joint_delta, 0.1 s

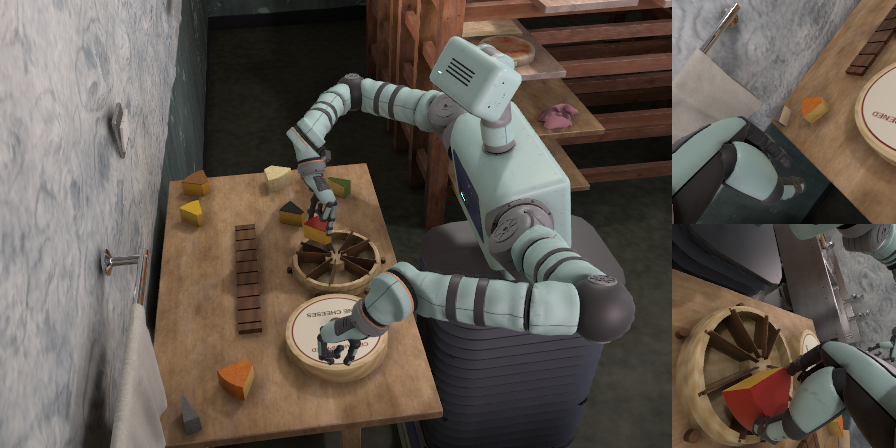R joints 74 67 -54 117 131 -72 -46, 442 -102 118, 26 15 -95, -50 87 0, 37, tips 13 9 105, 13 79 107, 5 38 53. L joints 60 117 -45 124 111 -54 41, 460 373 195, 0 0 -100, -99 17 0, 6, tips 13 -26 105, 13 -53 105, 5 -37 62. Torso joints 174. Base. Camera 550 1127 1098, -9 -78 -62, -99 13 -2

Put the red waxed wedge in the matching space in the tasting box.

R498499499500498501499485t501512499i500494501m500500500 L500500500500500500500499t500501500i500500500m500500500 B500500500
